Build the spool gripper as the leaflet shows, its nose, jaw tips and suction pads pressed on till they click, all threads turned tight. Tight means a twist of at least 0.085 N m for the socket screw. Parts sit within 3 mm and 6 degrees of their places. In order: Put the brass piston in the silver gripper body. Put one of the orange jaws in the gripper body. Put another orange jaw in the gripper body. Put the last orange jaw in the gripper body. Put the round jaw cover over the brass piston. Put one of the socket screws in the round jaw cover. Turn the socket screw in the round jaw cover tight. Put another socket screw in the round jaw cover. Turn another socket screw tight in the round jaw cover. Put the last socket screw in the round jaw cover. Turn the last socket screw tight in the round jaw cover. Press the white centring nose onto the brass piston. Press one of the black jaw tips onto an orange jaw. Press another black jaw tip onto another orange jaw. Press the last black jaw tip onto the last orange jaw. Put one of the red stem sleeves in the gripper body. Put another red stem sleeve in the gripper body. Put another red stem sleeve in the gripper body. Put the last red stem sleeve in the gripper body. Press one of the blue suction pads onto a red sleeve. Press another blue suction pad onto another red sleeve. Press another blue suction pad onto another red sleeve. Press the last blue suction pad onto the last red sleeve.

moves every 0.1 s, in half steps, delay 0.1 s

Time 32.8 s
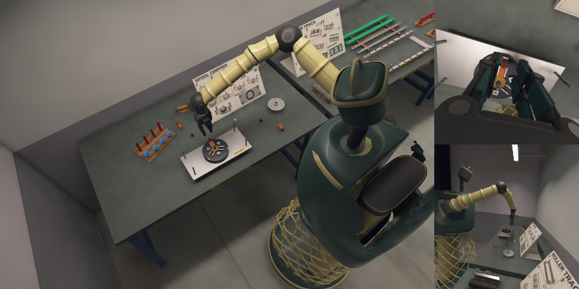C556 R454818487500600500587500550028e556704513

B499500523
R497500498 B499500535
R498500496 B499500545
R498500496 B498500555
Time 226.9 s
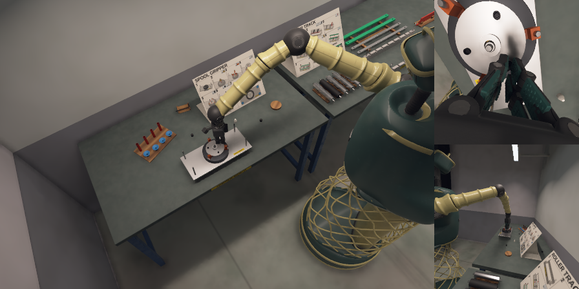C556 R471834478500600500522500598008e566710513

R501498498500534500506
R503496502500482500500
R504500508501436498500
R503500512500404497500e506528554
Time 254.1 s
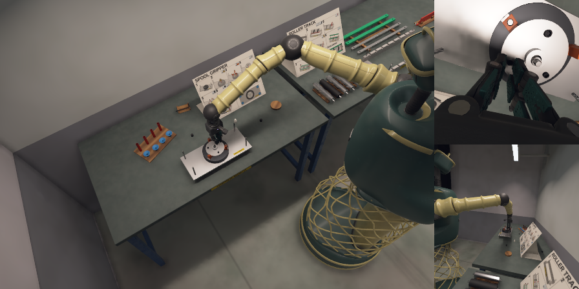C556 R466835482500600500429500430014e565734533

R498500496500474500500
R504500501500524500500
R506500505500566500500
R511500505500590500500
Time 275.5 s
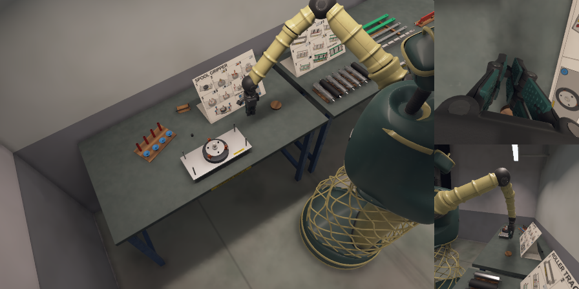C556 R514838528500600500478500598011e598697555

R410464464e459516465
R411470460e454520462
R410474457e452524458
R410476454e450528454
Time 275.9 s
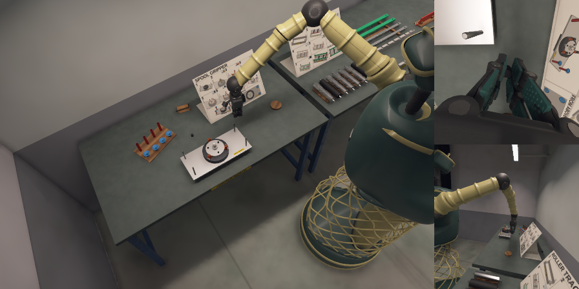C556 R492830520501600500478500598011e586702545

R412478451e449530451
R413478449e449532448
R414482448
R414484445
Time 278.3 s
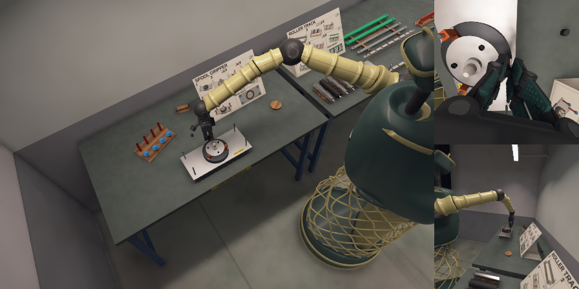C556 R455829484500600500478500598011e561722512

R500528500e498518506
R500526500
hold
hold
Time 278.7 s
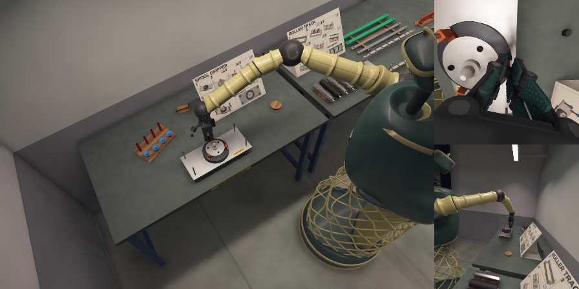C556 R455831484500600500478500598011e561724513

R500506500
R500496500
R500494500
hold
hold
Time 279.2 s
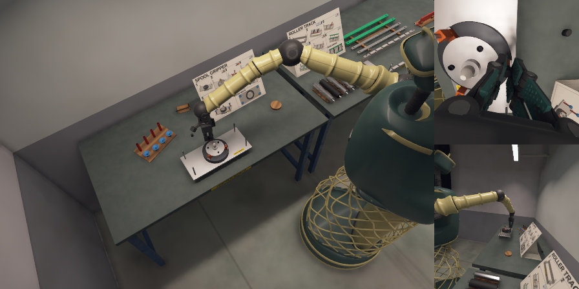C556 R455831484500600500478500598011e561723513

R500498500500500500514
R500500500
hold
hold
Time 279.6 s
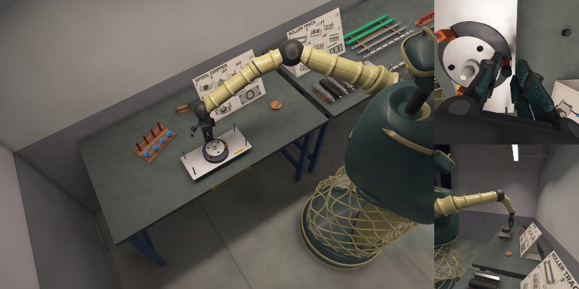C556 R455831484500600500478500598025e561723513

hold
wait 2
R500486500
R500472500
R502456501
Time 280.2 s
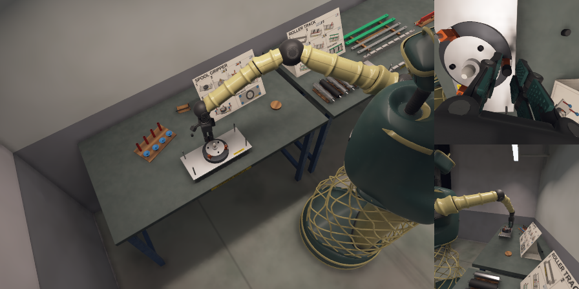C556 R455828484500600500478500598025e561721513

R503450500
R500454500
R500468500
R500482500
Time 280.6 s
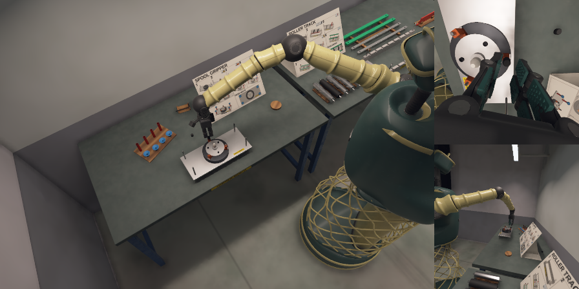C556 R456819484500600500478500598025e563716513

hold
hold
hold
B500500502
B500500509
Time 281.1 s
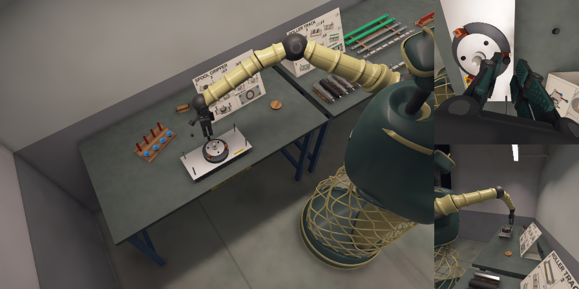C556 R455818484500600500478500598025e563716512

B500500518
B500500528
R499500494 B500500537
R499500494 B500500545
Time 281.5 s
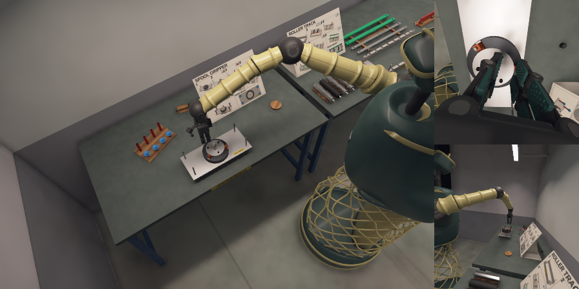C556 R451818467500600500470500596025e556716504

B500500553
R500500497 B500500561
B500500567
R501500496 B500500572
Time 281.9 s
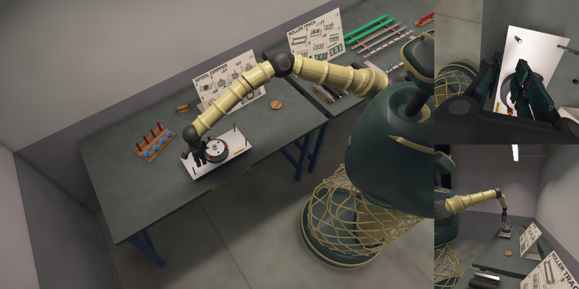C556 R446818427500600500454500589025e543716482

B500500575
B500500580
B500500581
B500500581
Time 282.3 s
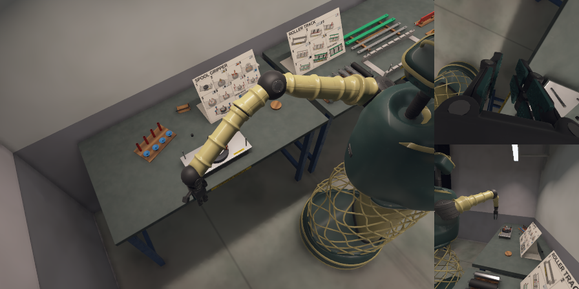C556 R451819374500600500434500575025e532716451

B500500581
B500500580
B500500576
B500500572
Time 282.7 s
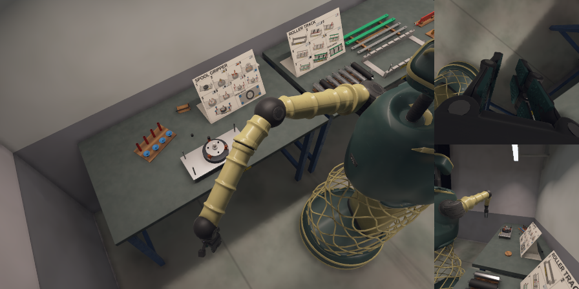C556 R468819323500600500418500558025e528716417

B500500567
B500500561
B500500554
R499500502 B500500546
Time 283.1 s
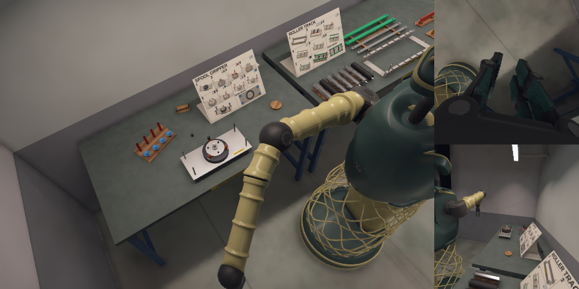C556 R489819288500600501409500541025e531716391

B500500538
R498498503 B500500529
B500500520
B500500510
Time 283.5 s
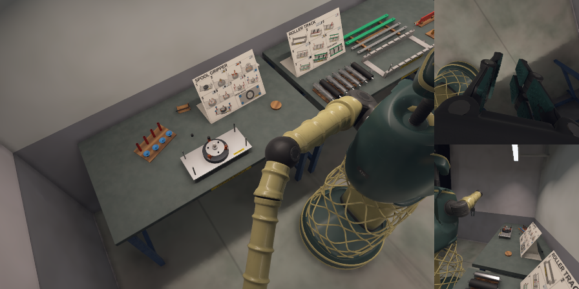C556 R502818272500600500406500533025e534716378

R498500503 B503500503
B512500500
B524500499
B536500499
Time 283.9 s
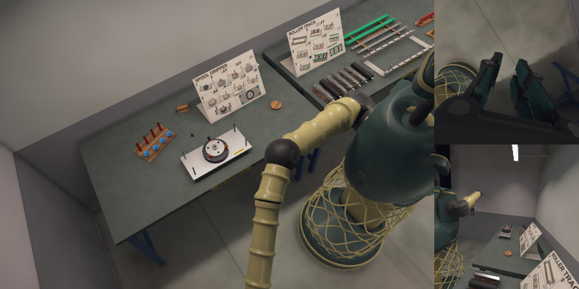C556 R500818270500600500405500532025e532716377

B544500499
B551500499
B553500499
B553500500
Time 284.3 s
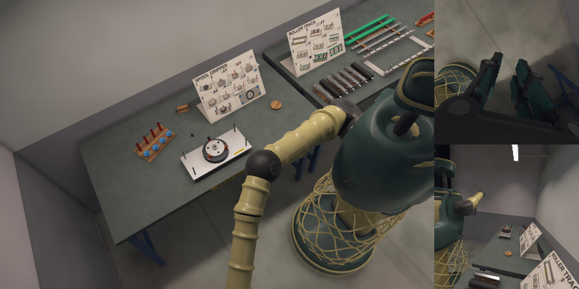C556 R479818258500600500405500532025e512716365

B550500500
B543500500
B533500500
B522500500
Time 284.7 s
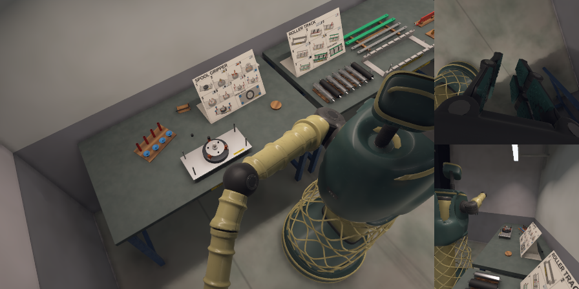C556 R464819249500600500405500532025e498716357

hold
B502500495
R505496504 B500500486
B500500475
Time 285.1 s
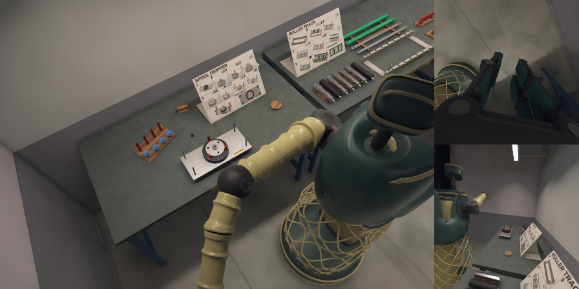C556 R459818251500600500406500534025e493716357

R495502504e493504507 B500500464
B499500454
B499500446
R502496504 B500500439
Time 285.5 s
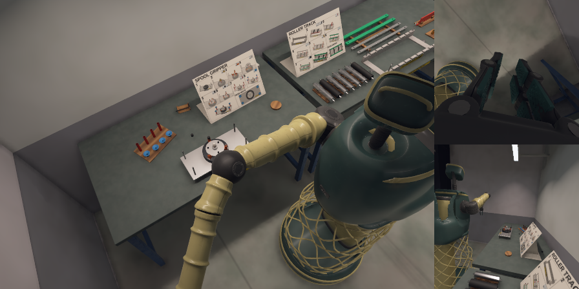C556 R441819275500600500411500546025e488716376

B500500433
B500500427
B500500423
R502498501 B500500420
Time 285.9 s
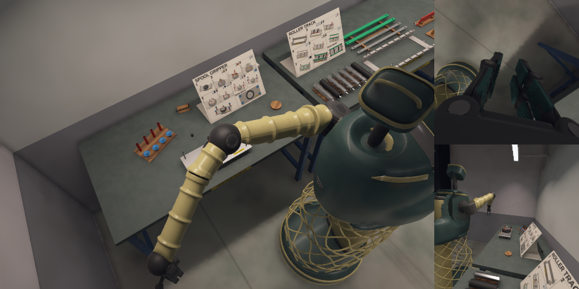C556 R421819312500600500421500562025e486716398

B500500420
R500500500 B500500421
B500500423
B500500427
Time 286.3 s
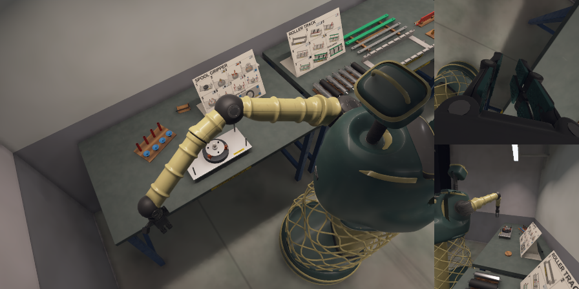C556 R406819370500600500441500581025e493716440

B500500432
B500500438
R500500497 B500500446
R501500496 B500500455
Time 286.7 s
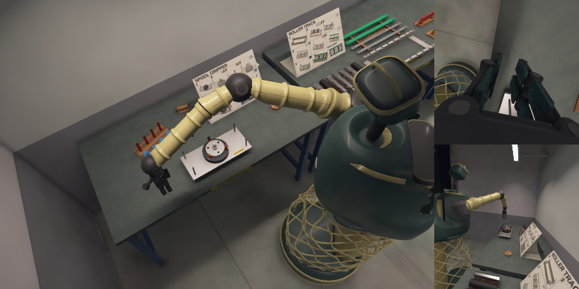C556 R405818412500600500457500590025e504716464

B500500464
B500500475
R500500497 B500500486
R499500494
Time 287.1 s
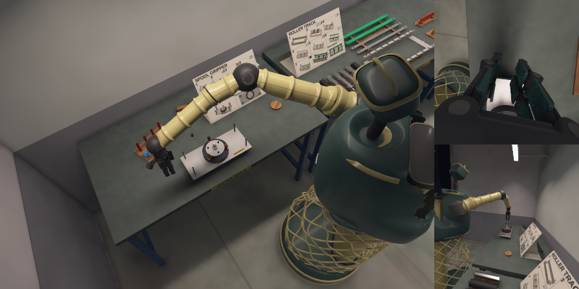C556 R408818430500600500464500593025e510716474

hold
hold
hold
R510494520500500500511
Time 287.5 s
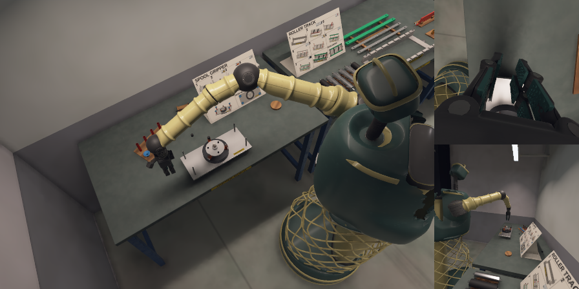C556 R408819429500600500464500593025e510716474

R521490542
R532488568
R540488588e533464573
R542492599e536470583
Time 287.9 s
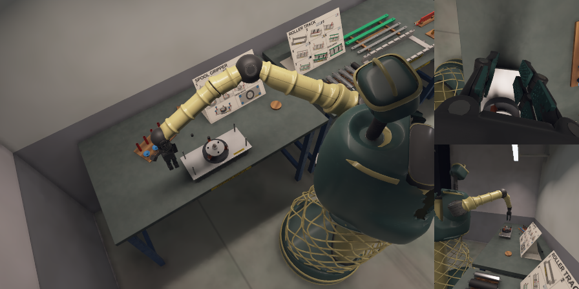C556 R414816442500600500464500593036e515709485

R539498603
R536506603
R534512606
R530520606e530502571
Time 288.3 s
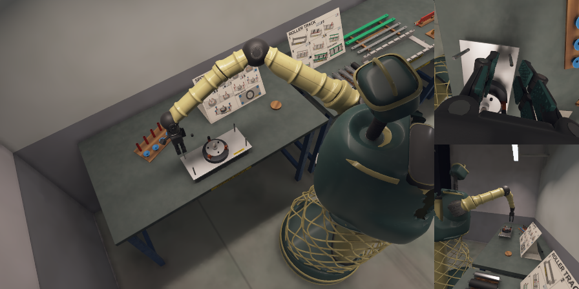C556 R422818465500600500464500593036e523705501

R525528605e527512569
R520540601e521520560
R514544597e516526553
R510554589e510536547
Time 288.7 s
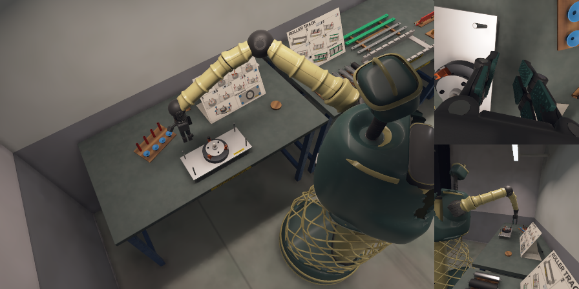C556 R427826487500600500464500593036e528709515

R505562585e505544541
R500570582e500550534
R494570573e494554528
R492558551
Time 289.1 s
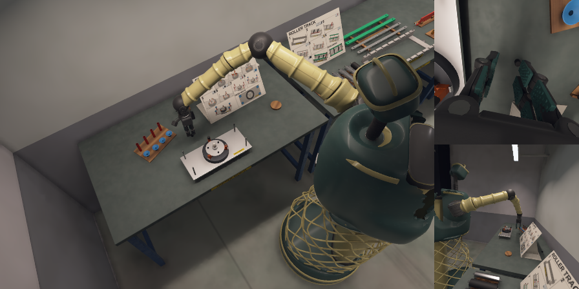C556 R427840505500600500464500593036e528720523

R494542533
R497520515
R499504504
R500498500
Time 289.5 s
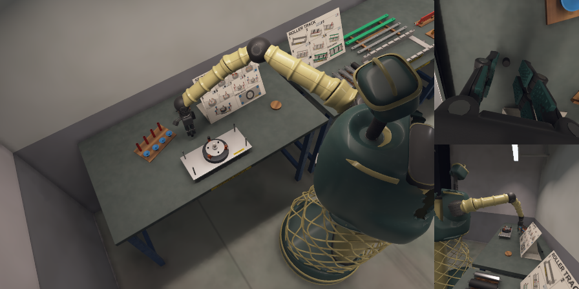C556 R426846509500600500464500593036e527724524

hold
R500502500
R501514498
R504528498
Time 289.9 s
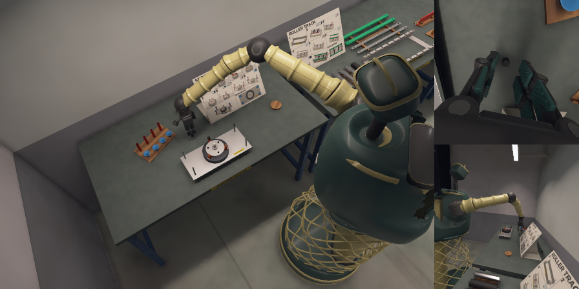C556 R426846509500600500464500593036e527724524

R503538500
R502540501
R500536500
R501528498
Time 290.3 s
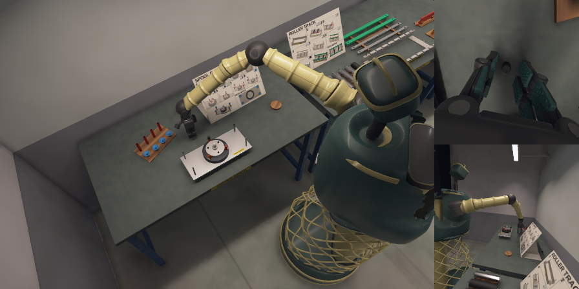C556 R427855510500600500464500593036e525730523

R501516498
hold
hold
R500498497500500500464
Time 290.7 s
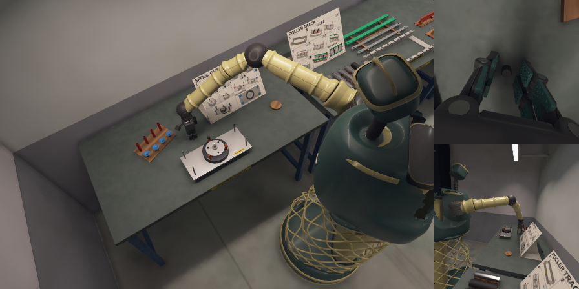C556 R427858510500600500464500593036e524731523

hold
R500500500
hold
hold
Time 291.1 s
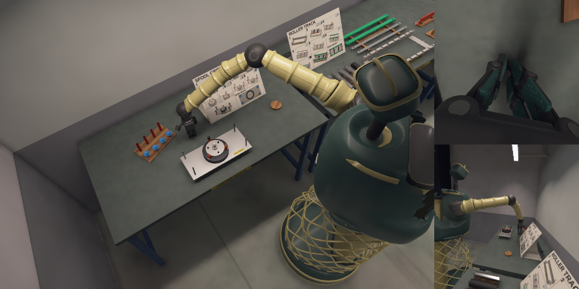C556 R427858509500600500464500593011e524731523

hold
hold
hold
R501490498e505498506
R501478496
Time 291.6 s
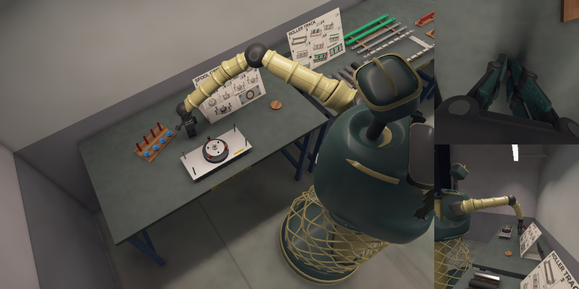C556 R427857509500600500464500593011e525731523

R506458477
R513442455
R519432437
R520428428
